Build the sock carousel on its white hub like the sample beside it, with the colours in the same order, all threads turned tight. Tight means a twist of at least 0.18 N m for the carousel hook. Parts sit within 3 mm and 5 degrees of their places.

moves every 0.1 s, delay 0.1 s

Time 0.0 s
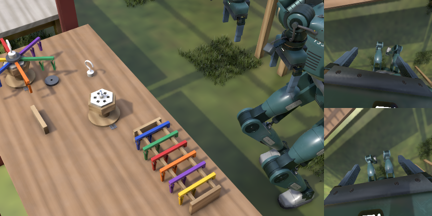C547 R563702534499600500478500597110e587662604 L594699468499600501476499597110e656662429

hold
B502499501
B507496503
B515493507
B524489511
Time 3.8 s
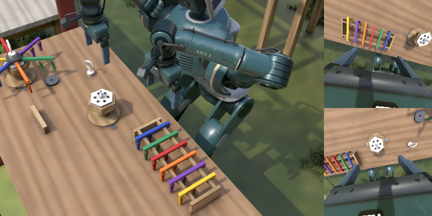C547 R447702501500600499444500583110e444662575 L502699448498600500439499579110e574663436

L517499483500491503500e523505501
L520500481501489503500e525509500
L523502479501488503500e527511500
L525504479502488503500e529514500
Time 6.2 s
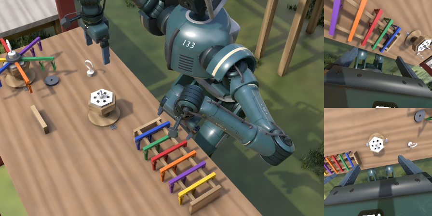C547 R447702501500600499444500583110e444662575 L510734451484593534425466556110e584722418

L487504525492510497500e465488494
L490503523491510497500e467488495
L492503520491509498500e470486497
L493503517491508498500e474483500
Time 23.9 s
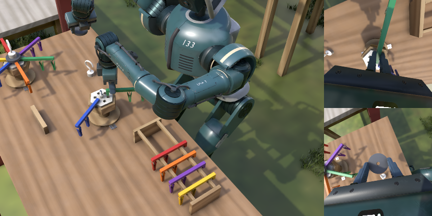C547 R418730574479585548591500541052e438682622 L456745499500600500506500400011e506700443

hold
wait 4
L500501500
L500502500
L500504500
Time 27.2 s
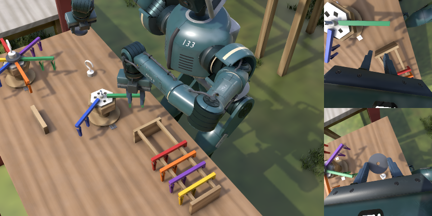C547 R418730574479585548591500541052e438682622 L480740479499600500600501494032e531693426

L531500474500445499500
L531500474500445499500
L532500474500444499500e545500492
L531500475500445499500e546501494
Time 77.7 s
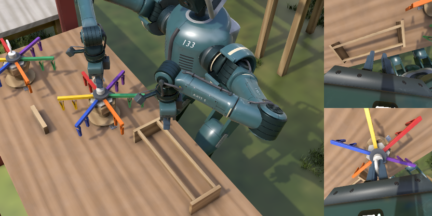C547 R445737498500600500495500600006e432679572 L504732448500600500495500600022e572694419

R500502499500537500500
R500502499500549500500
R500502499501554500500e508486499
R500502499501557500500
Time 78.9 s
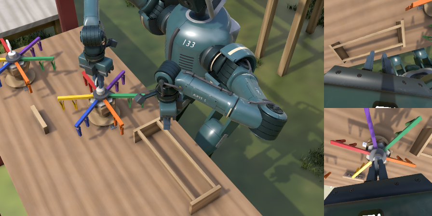C547 R444737497499600499583500445006e443664571 L505732448500600500495500600022e572693419

R500504501501558499500e511491496
R500503501501558499500e505497497
R500503501502558499500e501500497
R500503501501557499500e500500498
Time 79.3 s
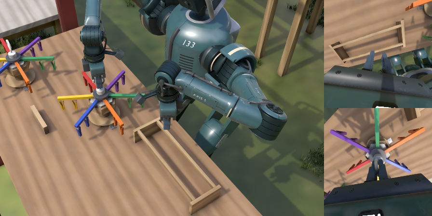C547 R444737498499600499514499401006e447660570 L505732448500600500495500600022e572694419

R500503501501557499500e498501499
R501503501501558499500e496504500
R501504501501557499500
R501504501501553499500
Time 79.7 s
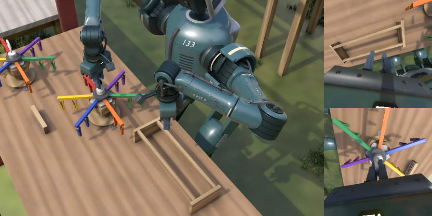C547 R444737498499600500436499423006e447660570 L504732448500600500495500600022e572693419

R501504501501541499540
R500504500500507499540
R499501499499471499540
R500499500499451499537
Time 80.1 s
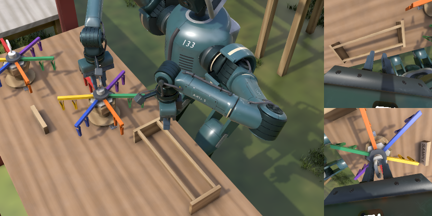C547 R444738498500600500415500447026e451658568 L504732448500600500495500600022e572694419

R500499500500445500500
R500499499500443500500
R499500499499443500500
R499500499499443499500
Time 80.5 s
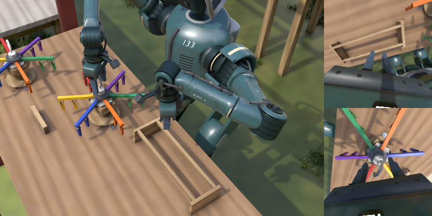C547 R444738498500600500479500402058e443664571 L504732448500600500495500600022e572693419

R500500499500443500500
R500500499500443500500
R500500499499443500500e491512501
R500500500499443500500
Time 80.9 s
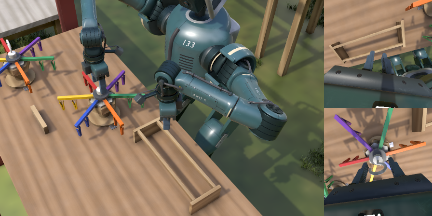C547 R444738497500600500558500419058e437672571 L504732448500600500495500600022e572693419

R501499500499443500500
R500500500500443500500
R500500499500443500500
R501500499500443500500e494511499
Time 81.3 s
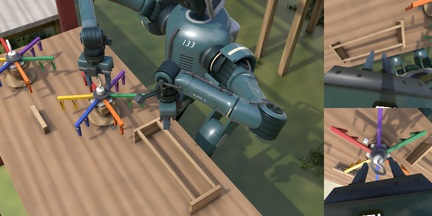C547 R444738497500600500599500489058e433677572 L504732448500600500495500600022e572693419

R501500500500444500500
R501500501500443500500
R500500501500443499500e494512500
R500500501500443500500
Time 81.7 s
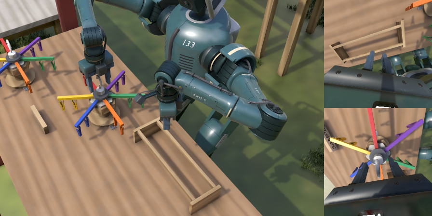C547 R445738497500600500575500567058e430683571 L504732448500600500495500600022e572693419

R500500500499443500500
R500500500500443500500e496510499
R500500501500443500500
R500500501500443500500
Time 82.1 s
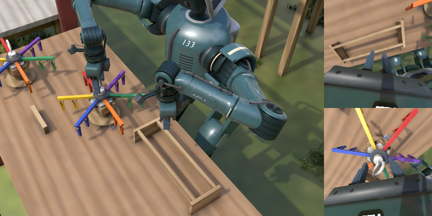C547 R445738498500600500501500600058e428687571 L504732448500600500495500600022e572693419

R500500501500443500500e497509499
R499500500500443500500
R499500500500443500460
R499500500500445500460e498507499
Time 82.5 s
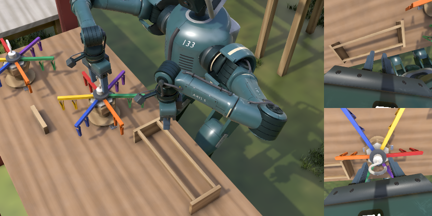C547 R445738498500600500426500568058e427691571 L504732448500600500495500600022e572693419

R500500500500452500460
R500500500500470500460
R500500500500489500462
hold
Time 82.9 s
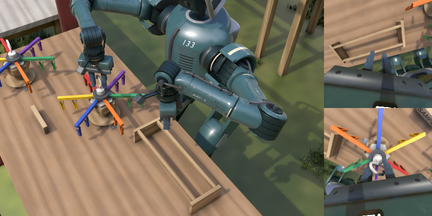C547 R445738498500600500402500517025e426694570 L504732448500600500495500600022e572694419

hold
hold
R499500500500500500500
hold
hold
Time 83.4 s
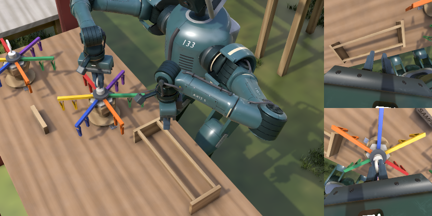C547 R445738498500600500402500517006e426694570 L504732448500600500495500600022e572693419

R499501500500520500500
R500501500500540500500
R500501500500551500500
R500501500500555500500e503489502
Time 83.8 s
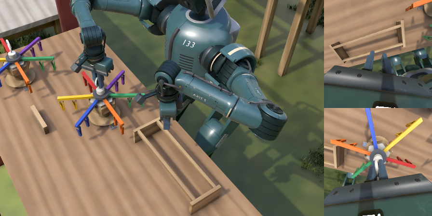C547 R445738498500600500414500552006e426694570 L504732448500600500495500600022e572693419

R500501500500557500500
R500501499500557500500
R500501499500557500500
R500501499500557500500e504489501
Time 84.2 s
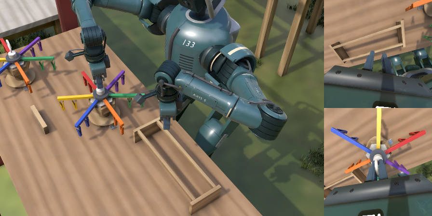C547 R445738498500600500480500598006e427689571 L504732448500600500495500600022e572693419

R500501499500557500500
R500501499500557500500
R500501499500557500500e505489501
R500501499500557500500
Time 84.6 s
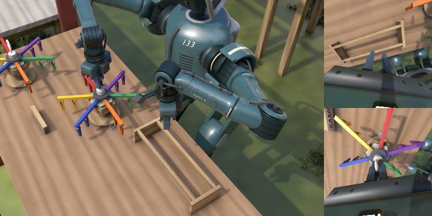C547 R445738498500600500560500580006e429685571 L504732448500600500495500600022e572693419

R500501498500557500500
R499501498500557500500e507487500
R499502499500557500500
R499502499500557500500
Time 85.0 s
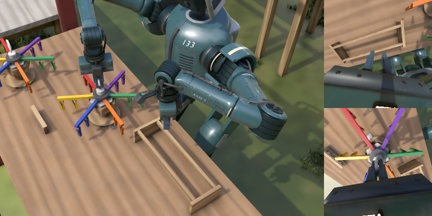C547 R444738498500600500600500510006e432680571 L504732448500600500495500600022e572693419

R499502499500557500500
R499502499500557500500e509485499
R499502499500558500500
R499502499500557500500
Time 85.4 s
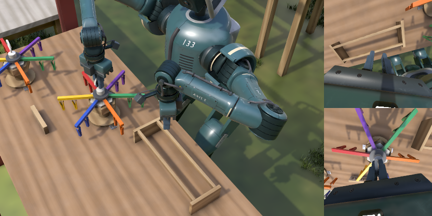C547 R444738498500600500574500432006e435674572 L504732448500600500495500600022e572693419

R499502500501557500500
R499503500501557500500e512485498
R499503500501558500500
R499503501501557500500
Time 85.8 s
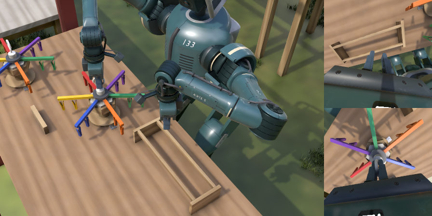C547 R444737498500600500499500400006e439668571 L505732448500600500495500600022e572693419

R500503501501557500500
R500503501501556500500
R500503501501553500500e518485494
R500503501501544499540
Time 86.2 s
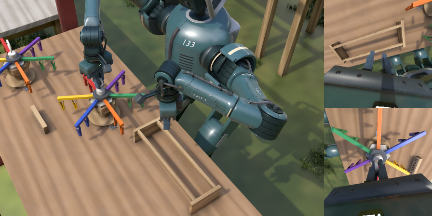C547 R444737498500600499426499433006e445662570 L505732448500600500495500600022e572693419

R500503501501509499540
R500502500500471500540
R500500500500450500539
R500499500500444500500
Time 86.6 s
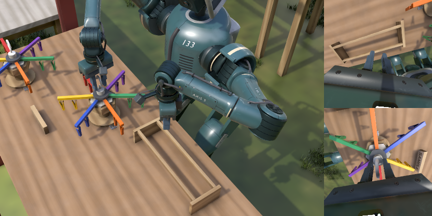C547 R444738498500600500428500430032e447661570 L504732448500600500495500600022e572693419

R499500499499443499500
R499500499499443499500
R500500499499443500500e488514502
R500499499499443500500
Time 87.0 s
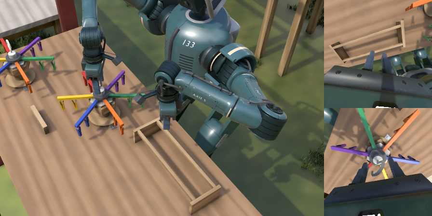C547 R444738498501600500503500400058e440668571 L504732448500600500495500600022e572693419

R500499499499443500500
R500500499500443500500
R501501500500443500500e492512500
R500500500499443500500
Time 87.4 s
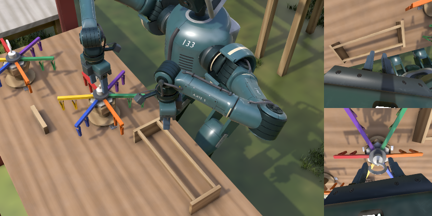C547 R444738497500600500576500435058e435674571 L504732448500600500495500600022e572693419

R500500500499443500500
R500500500500443500500
R501500500500443500500e494511499
R501500500499443500500
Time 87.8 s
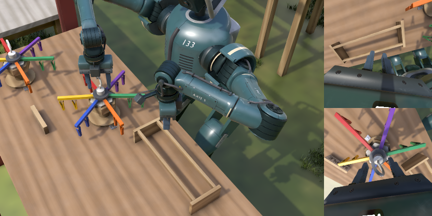C547 R444738497500600500599500513058e432680571 L504732448500600500495500600022e572693419

R501500500499443500500
R500500500500443500500
R500500501500443500500e496510499
R500500501500443500500
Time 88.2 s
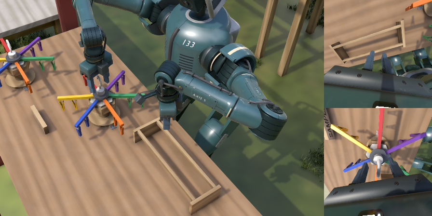C547 R445738497500600500556500583058e429685571 L504732448500600500495500600022e572693419

R500500501500444500500
R500500500500443500500e497509499
R500500500500443500500
R500500501500443500500
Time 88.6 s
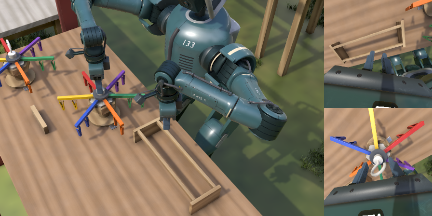C547 R445738498500600500477500597058e428689571 L504732448500600500495500600022e572694419

R499500501500443500500
R499500500500443500460e497508500
R499500500500446500460
R500500500500451500460
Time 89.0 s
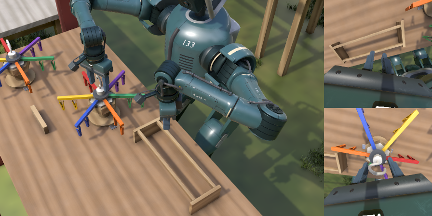C547 R444738498500600500412500548051e426693570 L504732448500600500495500600022e572693419

R500500500500470500460
R500500500500489500463
hold
hold
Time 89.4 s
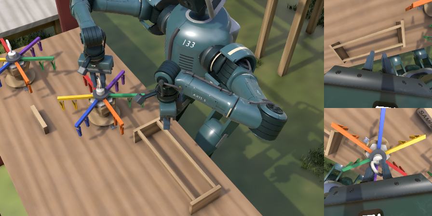C547 R445738498500600500401500513015e426695570 L504732448500600500495500600022e572693419

hold
hold
R499500500500521500500
R500500500500542500500e502491502
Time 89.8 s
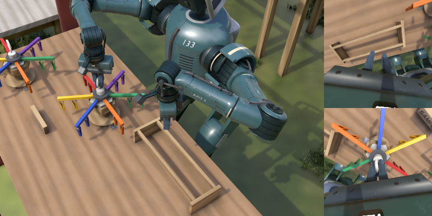C547 R445738498500600500401500517006e426695570 L504732448500600500495500600022e572693419

R500501500500552500500
R500501500500555500500
R500501500500557500500
R500501499500558500500e504489502
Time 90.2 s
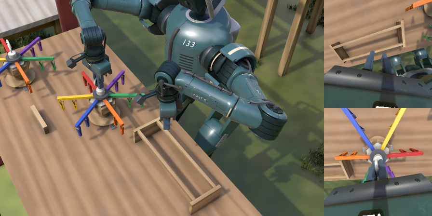C547 R445738498500600500441500580006e427692570 L504732448500600500495500600022e572693419

R500501499500557500500
R500501499500557500500
R500501499500557500500
R500501499500557500500e505487501
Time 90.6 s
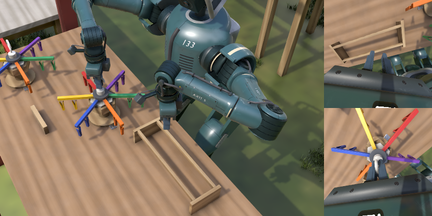C547 R445738498500600500520500598006e428688571 L504732448500600500495500600022e572694419

R500501499500557500500
R500501499500557500500
R500501498500557500500
R500501498500557500500e506488500
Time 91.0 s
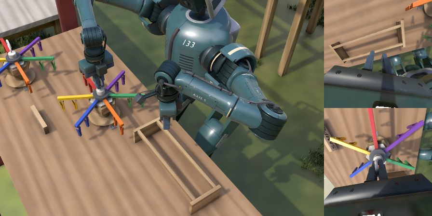C547 R445738498500600500586500551006e430683571 L504732448500600500495500600022e572693419

R499501499500557500500
R499502499500558500500
R499502499500558500500e508487500
R499502499500557500500
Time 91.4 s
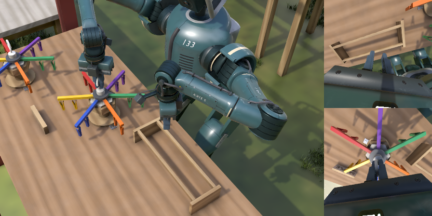C547 R444738498500600500595500470006e432678572 L504732448500600500495500600022e572693419

R499502499500557500500
R499502499500557500500
R499502500501557500500e511484499
R499502500501557500500
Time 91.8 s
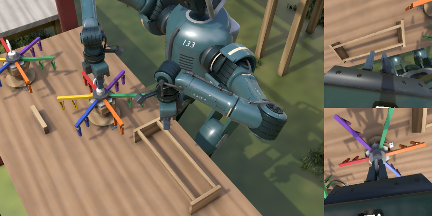C547 R444738498500600500541500409006e436673572 L505732448500600500495500600022e572694419

R499503500501557500500
R499503501501557500500
R500503501501557500500
R500503501501557500500e517484495
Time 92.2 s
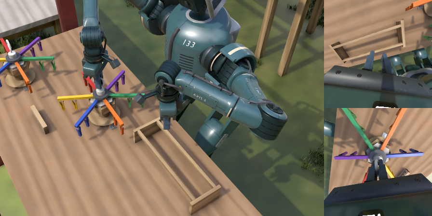C547 R444738498500600499460499408006e441666571 L505732448500600500495500600022e572693419

R500503501501555500500
R500503501501545499540
R500503501501509499540
R500503501500472499540
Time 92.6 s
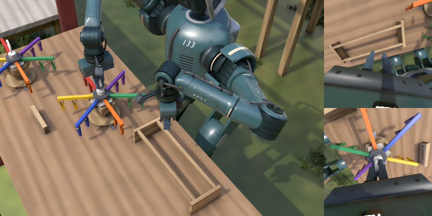C547 R444738498500600500411500454012e448660569 L505732448500600500495500600022e572693419

R499500500500451500540
R499499500500445500533
R500499499499443500500
R500500499499443500500e487514502
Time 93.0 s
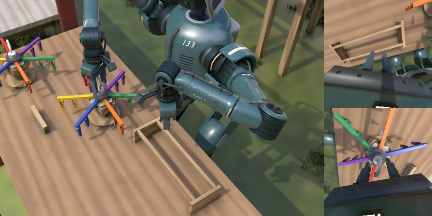C547 R444738498500600500462500407048e443665571 L504732448500600500495500600022e572693419

R500500499500443500500
R500500499500442500500
R500500499499443499500
R500500500499443499500e491513501
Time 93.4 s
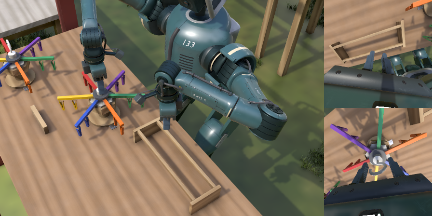C547 R444739497500600500544500410058e437671571 L504732448500600500495500600022e572693419

R500500499499443500500
R500500499500443500500
R501500500500443500500
R501500500499443500500
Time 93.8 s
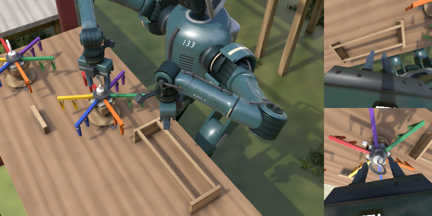C547 R444739497500600500596500472058e433677571 L504732448500600500495500600022e572693419

R501500500499444500500e495510500
R500500500500444500500
R500500500500443500500
R500500500499442500500
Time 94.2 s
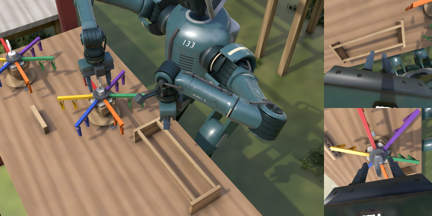C547 R445739497500600500585500552058e430682571 L504732448500600500495500600022e572694419

R500500501499443500500e496509500
R500500501500443500500
R500500501500443500500
R500500501500443500500
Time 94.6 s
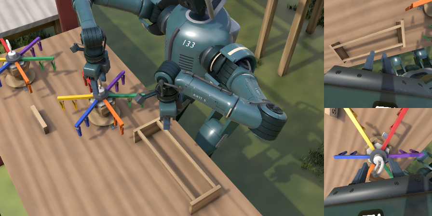C547 R445738498500600500518500598058e428687571 L504732448500600500495500600022e572694419

R500500501500443500500e497508499
R500500500500443500500
R500500500500443500500
R499500500500444500460
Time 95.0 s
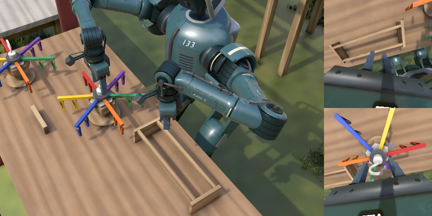C547 R445739498500600500439500579058e427691571 L504732448500600500495500600022e572693419

R499500500499446500460e498506500
R499500500499452500460
R500500501500470500460
R500500501501489500465
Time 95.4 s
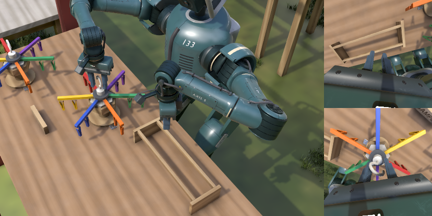C547 R444738498500600499402500518030e426695570 L504732448500600500495500600022e572693419

R500500500
hold
hold
R500500500500521500500
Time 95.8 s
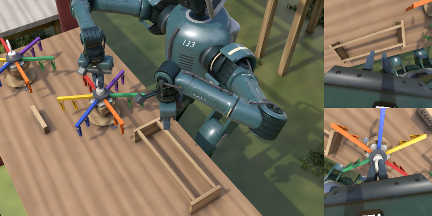C547 R445738498500600500401500514007e426695570 L504732448500600500495500600022e572693419

R500500500500541500500
R500500500500552500500
R500501499500556500500e503490502
R500501499500557500500
